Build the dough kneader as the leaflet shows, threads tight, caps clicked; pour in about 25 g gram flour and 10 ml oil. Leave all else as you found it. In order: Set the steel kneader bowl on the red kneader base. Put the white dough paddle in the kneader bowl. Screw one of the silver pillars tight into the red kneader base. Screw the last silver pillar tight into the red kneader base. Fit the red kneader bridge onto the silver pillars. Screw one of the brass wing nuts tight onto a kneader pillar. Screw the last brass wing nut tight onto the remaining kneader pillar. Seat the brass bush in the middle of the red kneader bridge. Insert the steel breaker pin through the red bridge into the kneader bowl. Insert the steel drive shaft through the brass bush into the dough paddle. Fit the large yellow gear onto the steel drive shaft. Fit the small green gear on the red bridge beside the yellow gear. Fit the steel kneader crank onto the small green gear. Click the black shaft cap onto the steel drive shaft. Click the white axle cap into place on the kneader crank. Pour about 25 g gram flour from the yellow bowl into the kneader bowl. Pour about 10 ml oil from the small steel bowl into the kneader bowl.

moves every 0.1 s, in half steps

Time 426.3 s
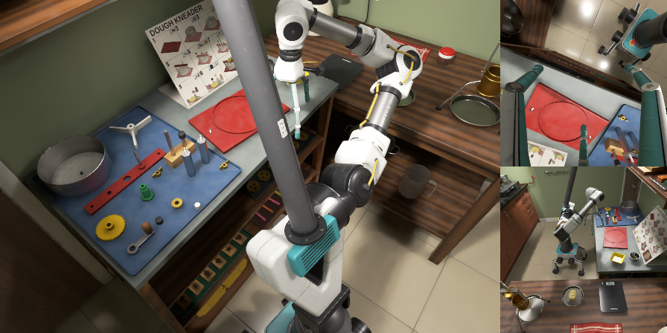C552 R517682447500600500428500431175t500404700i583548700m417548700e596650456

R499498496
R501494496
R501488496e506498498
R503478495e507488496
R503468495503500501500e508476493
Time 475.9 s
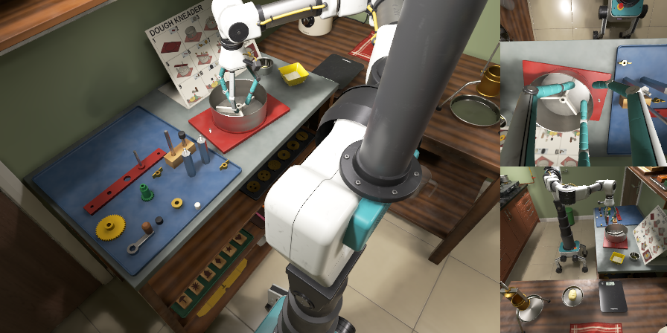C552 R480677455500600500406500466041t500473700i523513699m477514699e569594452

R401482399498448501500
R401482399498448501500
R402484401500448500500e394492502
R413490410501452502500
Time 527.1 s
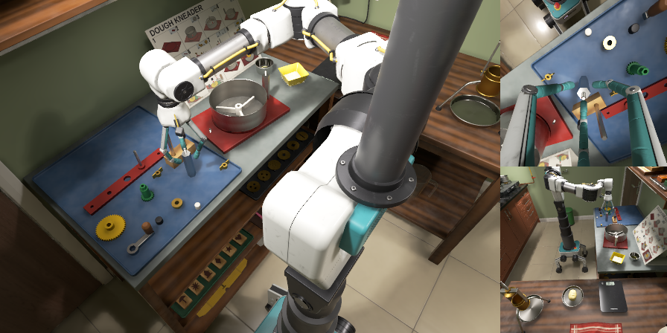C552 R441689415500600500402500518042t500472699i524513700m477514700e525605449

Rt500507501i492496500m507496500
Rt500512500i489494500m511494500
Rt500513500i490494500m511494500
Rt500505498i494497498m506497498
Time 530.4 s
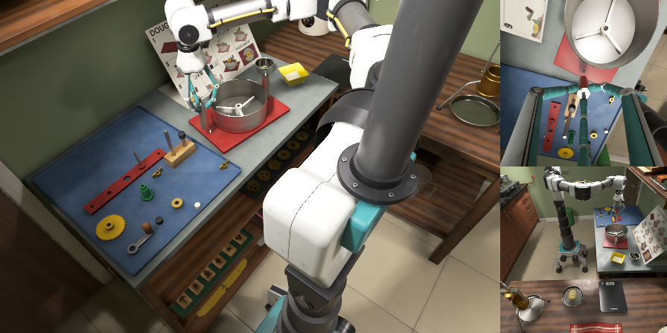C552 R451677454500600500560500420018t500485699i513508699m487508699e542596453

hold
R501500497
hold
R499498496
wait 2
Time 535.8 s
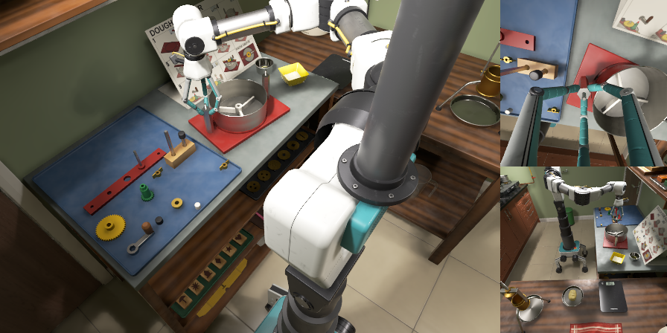C552 R453685458500600501584499554017t500486698i513508699m487508699e544603453

hold
R501500496498500501500t500512496i482490493m516490493
R501500497t500501500i500500501m500500501
Rt500499500i501500500m499500500
R501500497498492501500t500498500i501500500m499500500
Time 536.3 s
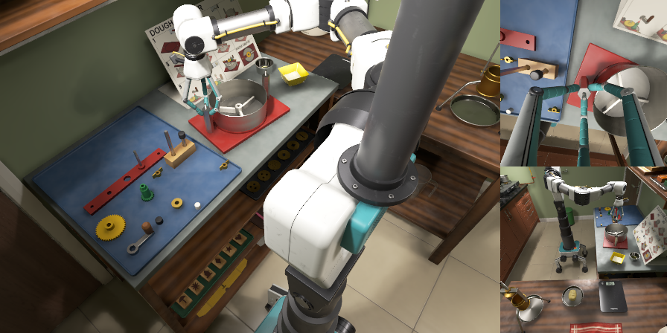C552 R453685458500600500584500554021t500484698i515509699m486509699e545603453

R501500497498450501500t500498499i501500499m499500499
R501498497500404500500t500498500i501501500m498501500
R501496497500366500500t500495501i505503500m495503500e498494501
R501496497500352500500t500495501
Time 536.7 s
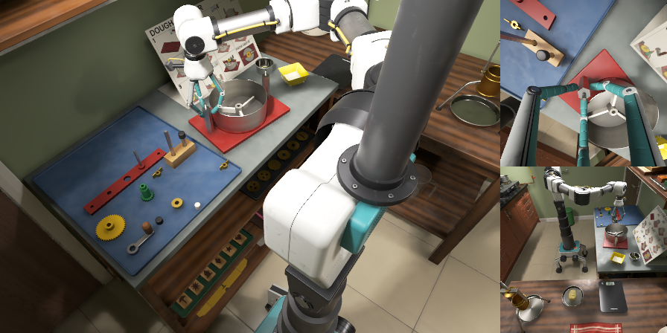C552 R453686458500600500545500589030t500479699i519511699m482511699e545603453

R499496498500348500500t500496501m496501501
R501498496500346500500i501500500e500498500
R501498496501346502500
R501498496501346502500e504494501
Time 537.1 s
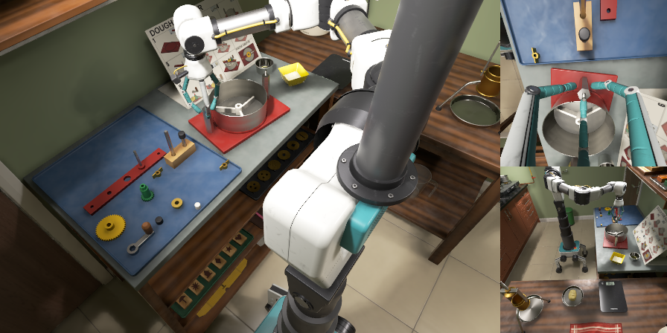C552 R453685458500600500460500592035t500477699i521512699m479512700e545602453

R501498497501346502500
R501498497500346500500
R499496498500348500500e500496500
R499496498502348499500
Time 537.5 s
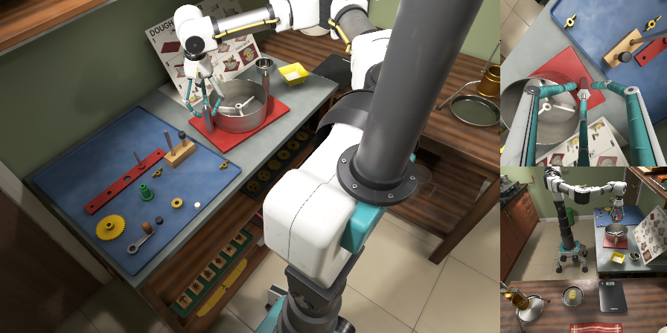C552 R453686458500600499404500528035t500477699i521512699m479512700e545602453

R499496498502348499500
R501498497500346500500e498492501
R501498497500346500500
R499498498500346500500
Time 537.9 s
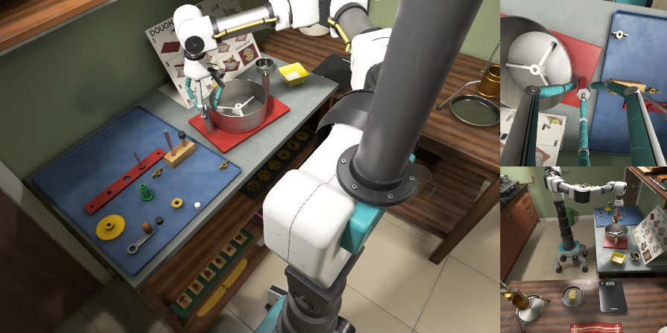C552 R453686458500600500412500453035t500477699i521512699m479512700e544601453

R499496496501346502500
R501496496501346502500e504496501
R501496496501346502500
R501498497500346500500
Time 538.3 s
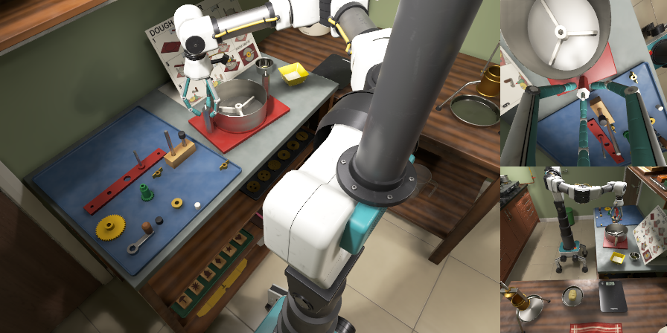C552 R453685458499600499491499400035t500477699i521512699m479512700e545600453

R501498497502348499500e500494500
R499498498502348499500
R501496496501346502500
R501498496500354500500
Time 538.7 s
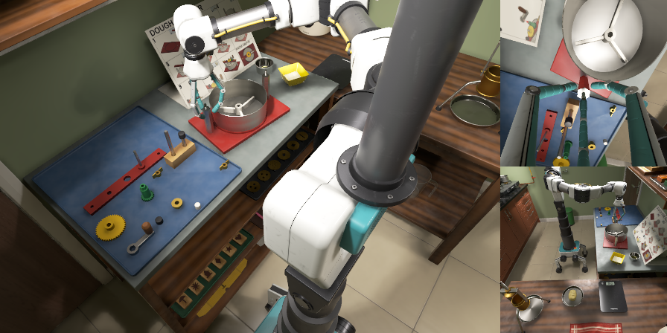C552 R453685458500600500571500430035t500477699i521512699m479512700e544599453

R501498497500394500500
hold
hold
hold
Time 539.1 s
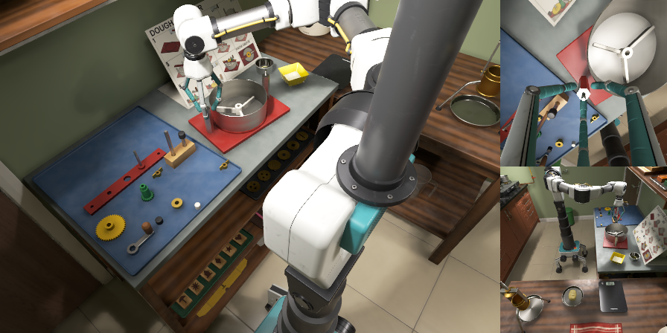C552 R453685458500600500591500458035t500477699i521512699m479512700e544600453

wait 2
Rt500506500i495497500m506497500
Rt500511500i491495500m510494500
Rt500506500i494497500m506497500
Rt500506497i492495497m509495496
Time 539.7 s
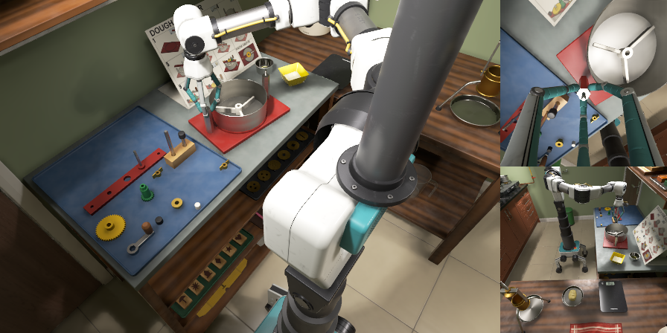C552 R453685458500600500591500458021t500483700i515509700m486508700e544600453

Rt500516493i481489491m520488490
Rt500525490i470482485m531482484
R501496496500526500500t500526490i469482485m532482484
R501496496500572500500t500525490m531482484e500498500
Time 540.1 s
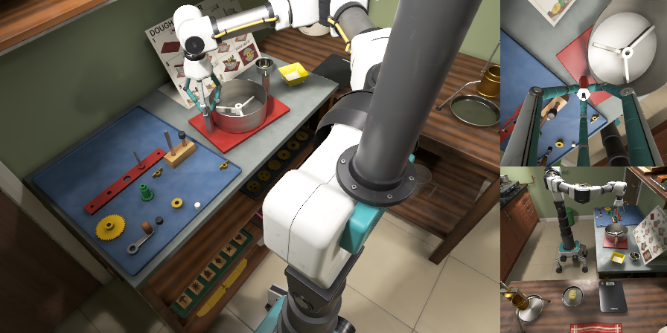C552 R453686458500600500590500456017t500485698i514507698m488507699e544600453

R501496496500616500500
R501496496500642500500
R501496496500650500500e500504500
R501496496500654500500
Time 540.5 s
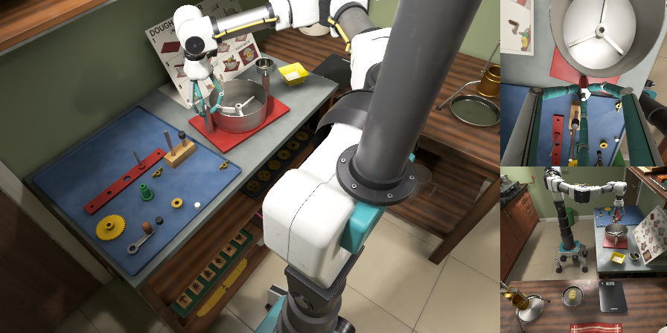C552 R453686458500600499539500408017t500485698i514507698m488507699e544600453

R501496496500654500500
R501496496500654500500e500502500
R501496496499654498500
R501496496499654498500
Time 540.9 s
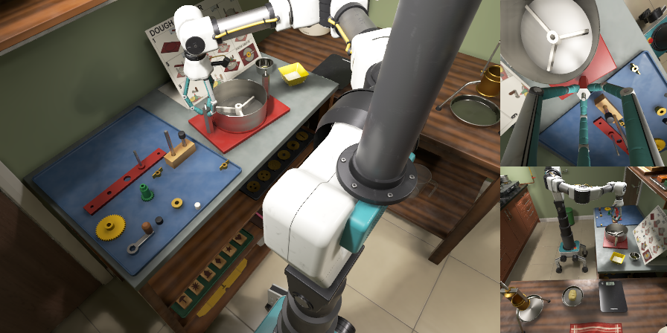C552 R453686458499600500464500407017t500485698i513507698m488507699e545600453

R501496496499654498500m530481484e500502500
R501496496500654500500
R501496496500654500500
R501496496500652500500
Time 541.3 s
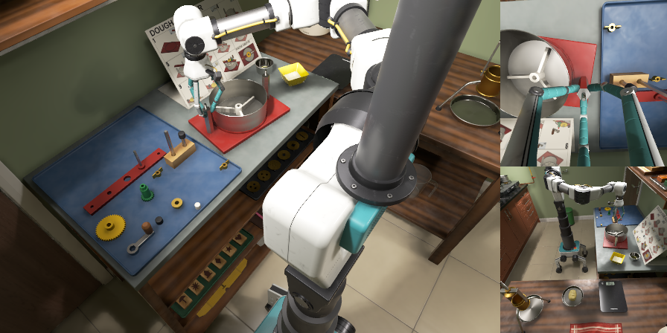C552 R453686458500600500405500469017t500485698i513508698m487507699e545601453

R501496496500652500500e500502500
R501496496500654500500
R501496496500654500500
R501496496500654500500
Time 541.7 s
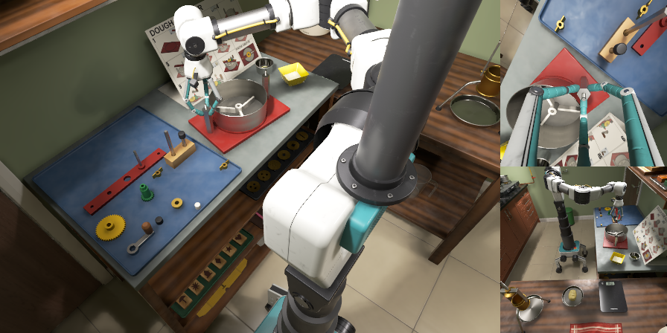C552 R453686458500600500415500553017t500485698i513508698m487507699e545602453

R501496496500654500500e500504500
R501496496500654500500
R499496496500654500500
R499496496500654500500t500524491i469482484m530480484e500502500
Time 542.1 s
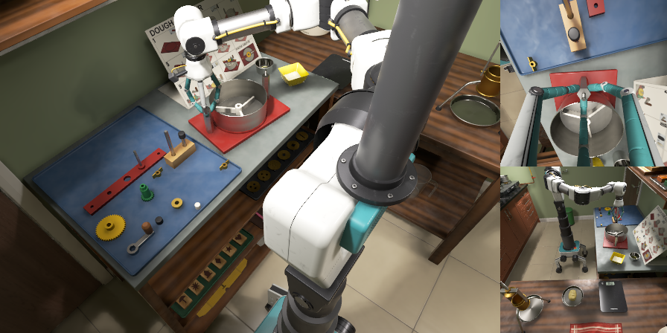C552 R453686458500600500498500600017t500485698i513508698m487507699e545603453

R499496496500654500500
R501496496500654500500
R501496496500626500500
R501496496500580500500
